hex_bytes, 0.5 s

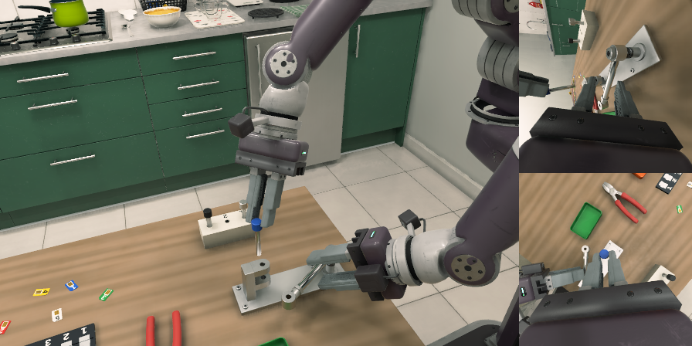R -18 394 475, -22 87 -43, -89 -1 45, 15. L 76 493 455, -78 50 38, 39 86 -32, 36. Camera 561, -3 55 83, 100 5 0

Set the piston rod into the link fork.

800800800800800800FFF80F84C8EA8008008009EA
